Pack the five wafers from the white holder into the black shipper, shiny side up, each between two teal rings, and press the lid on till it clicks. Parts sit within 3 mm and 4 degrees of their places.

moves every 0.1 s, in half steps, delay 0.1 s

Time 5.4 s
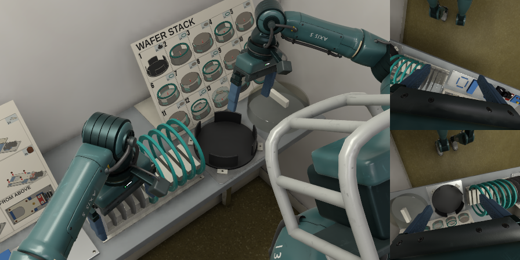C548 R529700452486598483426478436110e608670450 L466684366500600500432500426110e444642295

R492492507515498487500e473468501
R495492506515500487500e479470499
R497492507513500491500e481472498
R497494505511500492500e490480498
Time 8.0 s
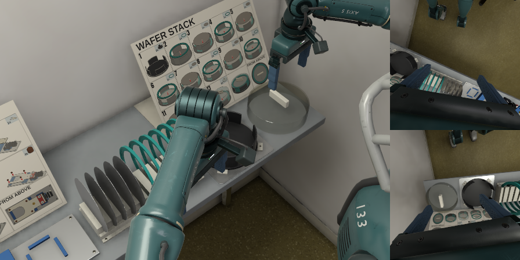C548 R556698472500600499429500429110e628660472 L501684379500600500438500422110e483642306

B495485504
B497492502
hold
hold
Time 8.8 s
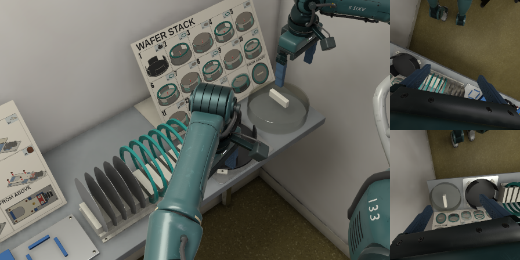C548 R559698475500600500430500429110e633660475 L506684381500600500438500421110e489642308

R486536531500506500460 L505526519510486483460
R483546541500506500460 L508530523514480476460
R482550543500508500460 L509530524518478473460
R479550544502508501464 L509528524520478473460
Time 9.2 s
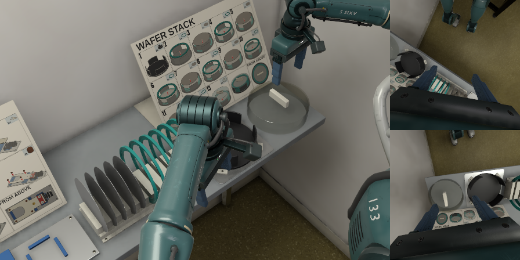C548 R556706482500600499427500432075e631663476 L507690385514599510449516415077e487647307

R481550545502508501500 L508524523520478473460
R482550543500508500500 L506522522519478474460
R482544538500508500500 L506520522519478474463
R485536533502506501500 L506520522519478474500e495530472
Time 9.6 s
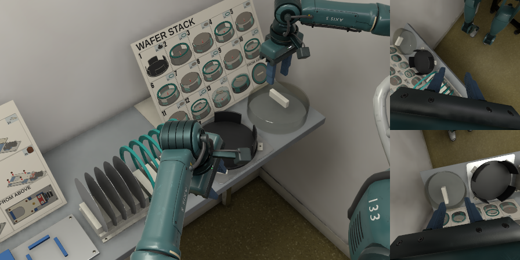C548 R552717491500600499423500436044e627667477 L509695390530591528469537412041e485655302

R490524522502504501500 L507518520519478474500e498526471
R495516513 L507518520519478474500
R498506508 L504518521519478474500
L502518520519478474500
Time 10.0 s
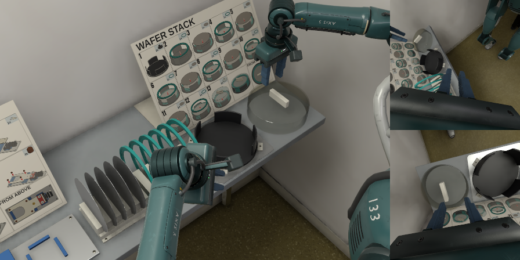C548 R550722495500600500421500438044e624669477 L510699395541579546492553416018e484661295

R500500500 L502518520517478475500
L504518521517476475500
L504516521517476475500
L502516520519476474500
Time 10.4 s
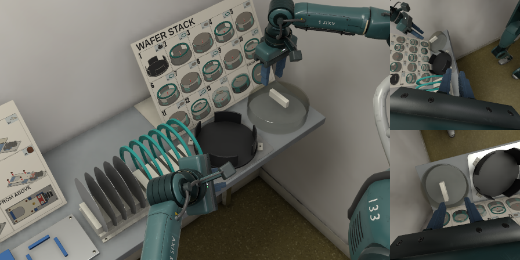C548 R550722495500600500421500438044e623669477 L511703400545564563518563424018e484669290

L501518519518476473500
L500518521517476475500
L501518522517474475500
L501518522515474474500
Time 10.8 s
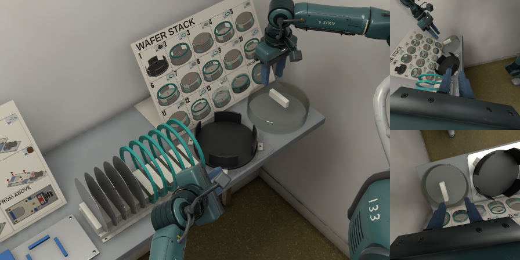C548 R550722495500600500421500438044e624669477 L511707404542546578543566438018e485676286

L500520521514474476500
L498520520514474476500
L500522521514474476500
L500522521513472477500
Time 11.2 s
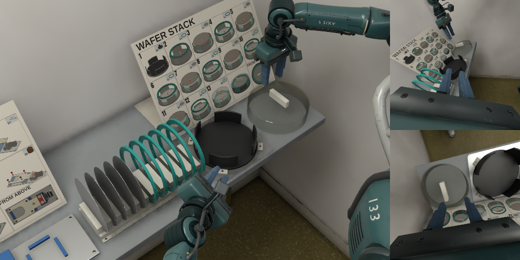C548 R550722495500600500421500438044e624669477 L511711409533529590566561456018e485683285

L500522521511472476500
L497522521511472476500
L495524520511470476500e498528524
L495524520510468478500e497530529
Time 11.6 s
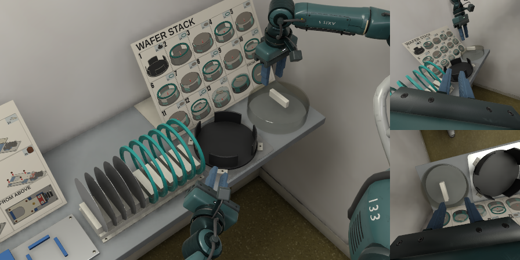C548 R550722495500600500421500438044e624669477 L510716413517517597583551477018e485687288

L496524519509468480500
L496524519509468480500
L494524518508468479500
L494524518508466479500
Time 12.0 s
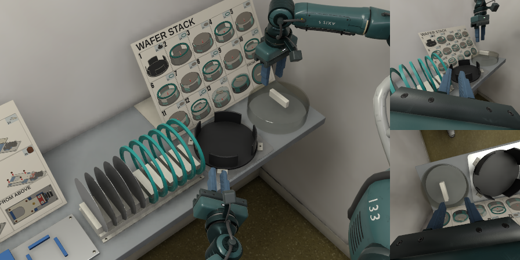C548 R550722495500600500421500438044e624669477 L509721417496509600593538501018e484694295

L495524516507466481500
L495522516507466481500
L495522513507466481500
L496522511507466481500
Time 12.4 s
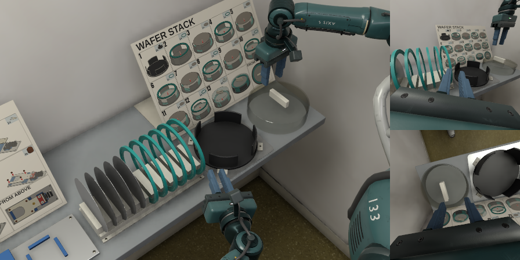C548 R550722495500600500421500438044e624669477 L508726421472506596594523526018e486704304

L494520510504466481500
L494520510504468481500
L495518509504468481500e523536548
L496518507504470481500
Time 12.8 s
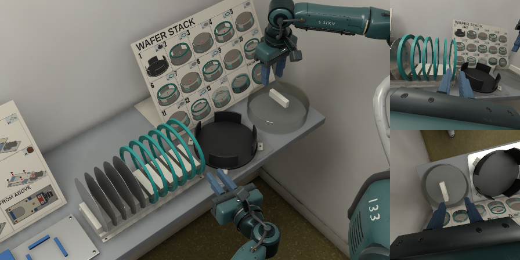C548 R550722495500600500421500438044e624669477 L507731423450509586587508549018e490714314

L499512506504478486500
L498508503501486491500
L500504500
hold
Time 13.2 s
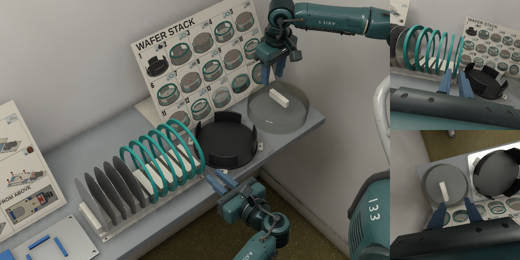C548 R550722495500600500421500438044e624669477 L507733424439512578579500561018e495720321

L500500500
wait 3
L496498511
L490498522
L483498534
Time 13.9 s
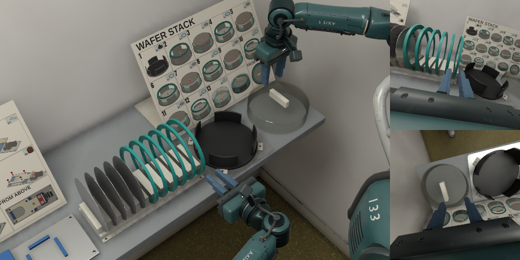C548 R550722495500600500421500438044e624669477 L506733425439512578579500561018e495720322

L477500540
L478502538
L481502528
L486502520
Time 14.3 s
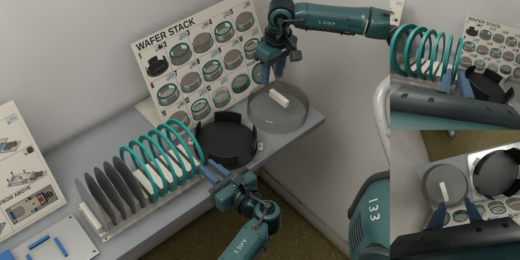C548 R550722495500600500421500438044e624669477 L502733433439512578579500561018e495719327

L491502511
hold
hold
hold
